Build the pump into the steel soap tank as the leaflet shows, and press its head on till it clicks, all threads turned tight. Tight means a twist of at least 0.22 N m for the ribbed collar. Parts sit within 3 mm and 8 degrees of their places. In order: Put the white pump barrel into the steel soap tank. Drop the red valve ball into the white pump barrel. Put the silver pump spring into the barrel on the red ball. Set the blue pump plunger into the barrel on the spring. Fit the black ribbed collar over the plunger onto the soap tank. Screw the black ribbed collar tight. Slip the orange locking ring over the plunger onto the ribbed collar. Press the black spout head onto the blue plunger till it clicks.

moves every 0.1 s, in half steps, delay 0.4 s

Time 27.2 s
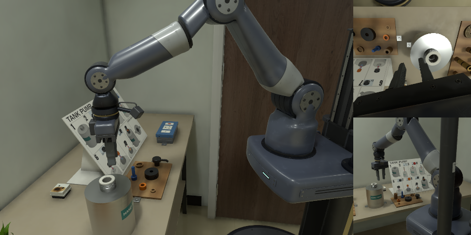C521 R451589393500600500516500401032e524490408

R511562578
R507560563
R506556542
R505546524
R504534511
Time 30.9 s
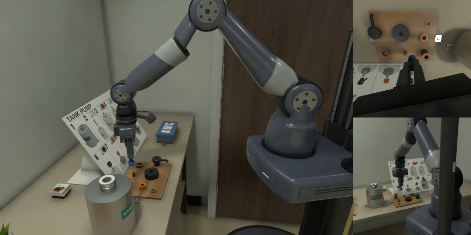C521 R454608428500600500516500401010e519494424

R493456407
R494476402
R492492401
R494500412
R497504428
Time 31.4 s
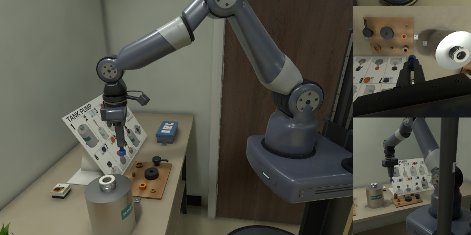C521 R452586409500600500516500401010e526487415

R498502446
R498502463
R500500480
hold
R502498501
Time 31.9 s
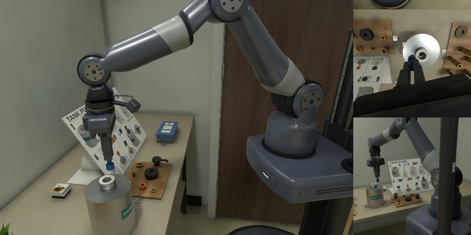C521 R451582384500600500516500401010e525490403

hold
hold
hold
R500506503
R500516503
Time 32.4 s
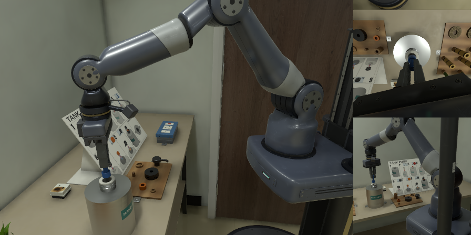C521 R450583376500600500516500401010e524492401

R500520503
R502518501
R503520502
R503526502
R503530502
R502528501
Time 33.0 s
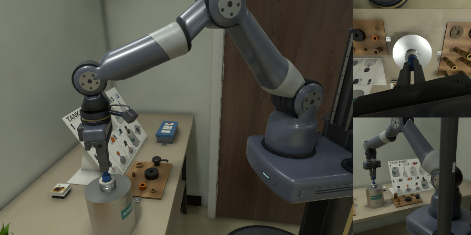C521 R450586377500600500516500401010e523493401

R503520502
hold
R503514502
R503508502
R503506502
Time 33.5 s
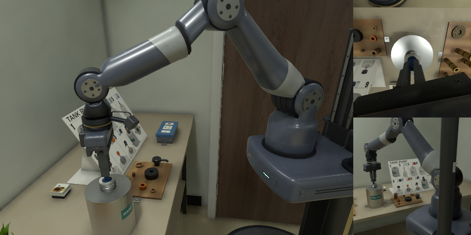C521 R450590377500600500516500401010e522494400

hold
hold
R502504501500500500540
R502504501500500500540
R500500503500500500540
R503492502500500500540
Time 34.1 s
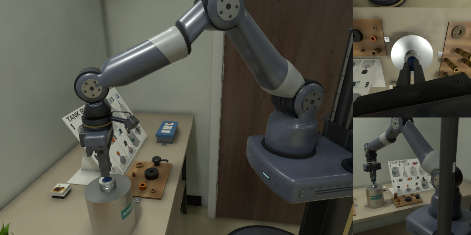C521 R450590377500600500516500401010e522494400

R502482501500500500535
R502468504500498500500
R507450518500496500500
R513440535500494500500
R525458562500494500500
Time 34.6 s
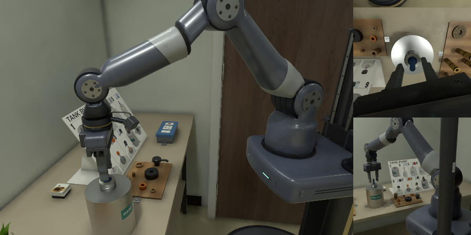C521 R450590377500600500516500401042e522494400

R533486585500494500500
R534506597500494500500
R536516595500494500500
R535530592500494500500
R533542585501494498500
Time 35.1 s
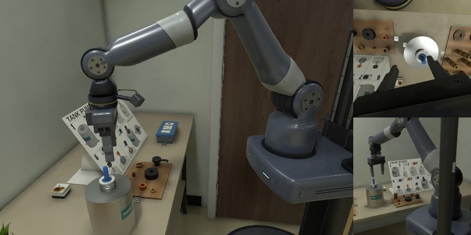C521 R454579387500600500520500402068e528487405

R531556579501494498500
R529564575500494500500
R527568573500494500500
R525568569502494501500
R524570564502494501500
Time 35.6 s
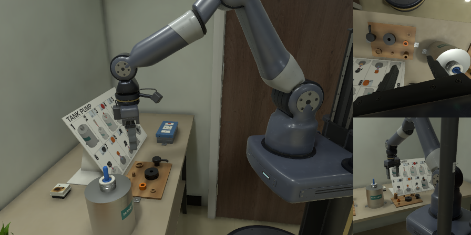C521 R461586409500600500525500403068e532482416

R523566555500496500500
R517560541500496500500
R511554526
R506540512
R504526505
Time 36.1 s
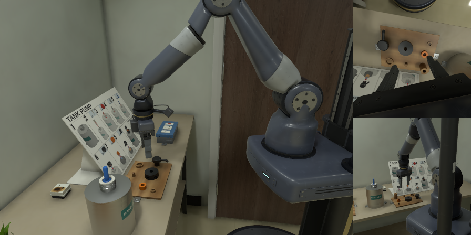C521 R468606430500600500531500405068e527486425

R502512501
hold
hold
hold
R503510500
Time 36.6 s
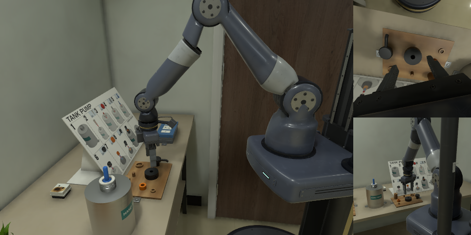C521 R470617435500600500533500406068e521492429

R501522498
R500536497
R500544497
R501542498
R500534500
R500526500
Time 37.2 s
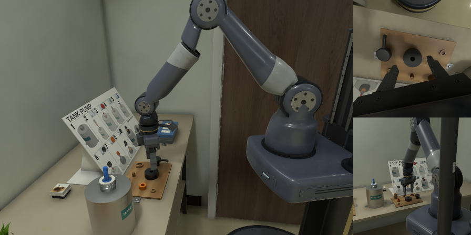C521 R470621435500600500533500405068e519494429

R502518501
R503510500
hold
hold
hold
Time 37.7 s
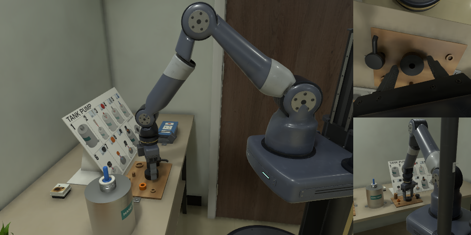C521 R470631434500600500533500405068e514501429

R502498501500500500474
hold
hold
hold
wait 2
R500490500
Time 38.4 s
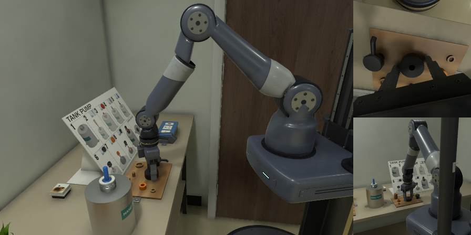C521 R470632434500600500533500405062e513502430

R500476500
R501454498500498500500
R501430498500496500500
R497412490500478500500
R492408474500450500500
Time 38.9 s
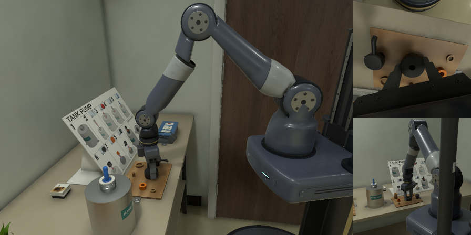C521 R470631434500600500533500405051e513501429

R486410456500426500500
R482416448500408500500
R480422444500398500500
R479424441500396500500
R479426441501396498500
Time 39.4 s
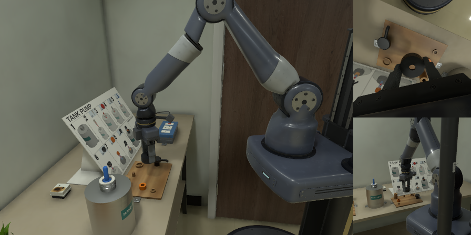C521 R468610430500600500556500417051e523490427

R479426441500394500500
R479434439498396499500
R477444432498396499500
R476458426500396500500
R472470421500394500500
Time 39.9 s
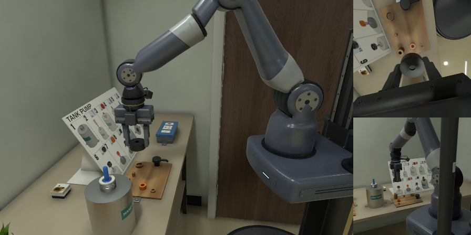C521 R463589414500600501600500499051e531482419

R470482417500396500500
R470494414498400499500
R472500421497408500500
R479506436499424502500
R487512457499450502500
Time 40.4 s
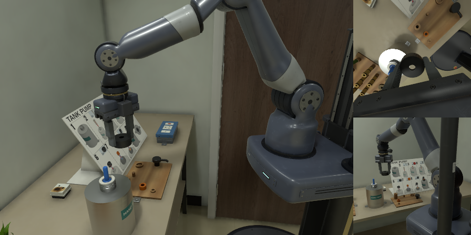C521 R456577394500600501556499583051e532483411

R495518481499476502500
R498516496500492500500
R502506501500498500500
hold
hold
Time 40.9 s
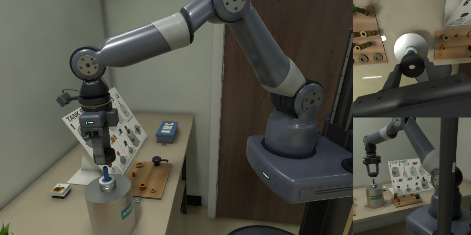C521 R450578377500600500493500600051e526490402

hold
R500506503
R500514503
R502524501
R503528502
R503526502
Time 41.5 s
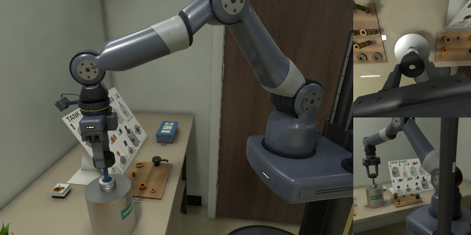C521 R450580376500600500489500599051e525491401

R502518501
R502514501
R502512501
hold
R503502502
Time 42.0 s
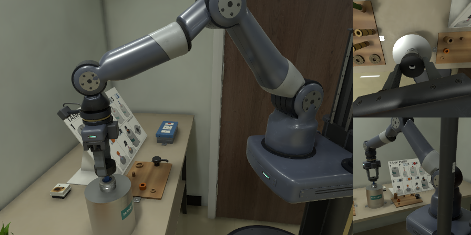C521 R450586377500600500489500599051e523493400

hold
hold
R502510501
R500522503
R500526503
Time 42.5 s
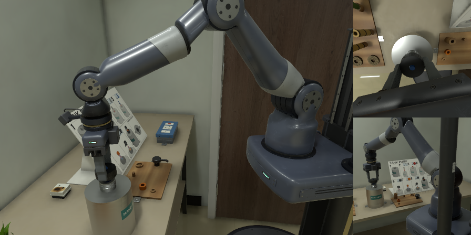C521 R450589377500600500489500599051e522494400

R502520501
R502510501
R503504502500508500500
R503504502500546500500
R503504502500588500500
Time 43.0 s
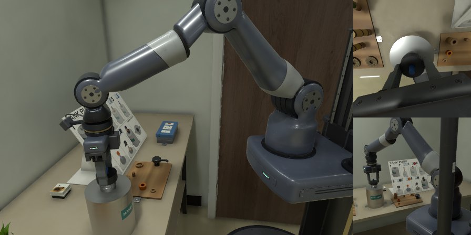C521 R450594377500600500489500599051e521496400

R503504502500608500500
R503504502500612500500
R503504502500612500500
R503504502500612500500
R503502502500614500500
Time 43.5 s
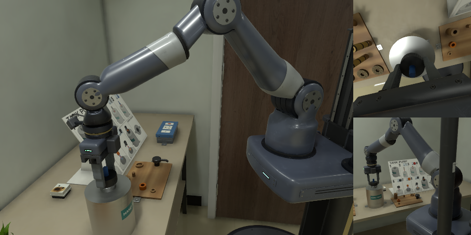C521 R450595377500600500523500597051e520496400

R503502502500612500500
R503502502500614500500
R503502502500614500500
R503502502502614501500
R503502502502614501500
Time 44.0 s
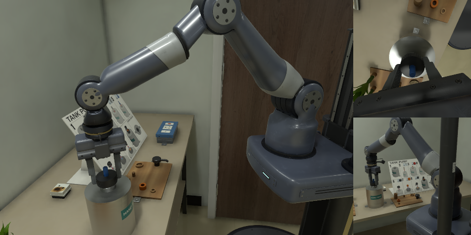C521 R450595377500600500596500529051e520496400

R503502502502612501500
R503502502502612501500
R503502502502614501500
R503502502502614501500
R503502502500614500500
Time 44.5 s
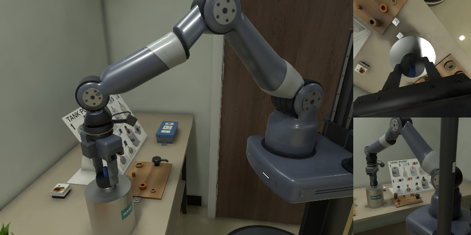C521 R450595377500600500572500431051e520496400

R503502502500614500500
R503502502500614500500
R503502502500612500500
R503502502500614500500
R503502502500614500500
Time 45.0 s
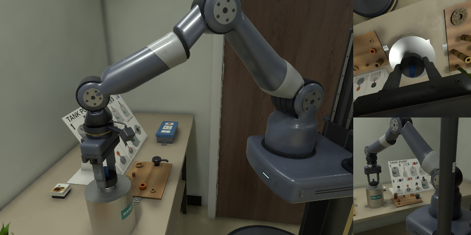C521 R450595377500600499476499403051e520496400

R503502502500614500500
R503502502500614500500
R503502502500612500500
R503502502500614500500
R503500502500614500500
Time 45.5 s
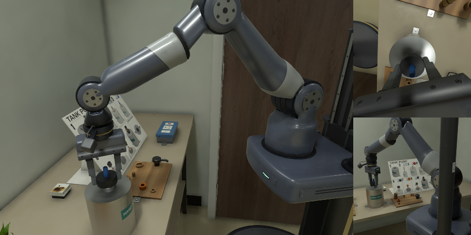C521 R450595376500600500404500473051e520496400

R503500502500606500500
R503500502500568500500
hold
hold
hold
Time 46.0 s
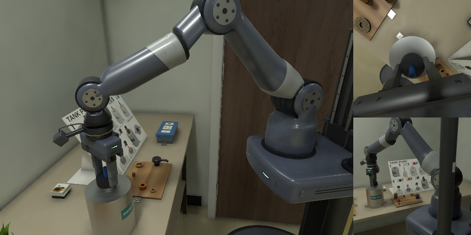C521 R450595376500600500422500562051e520496400

R503500502500502500513
hold
hold
hold
R502498501500474500500
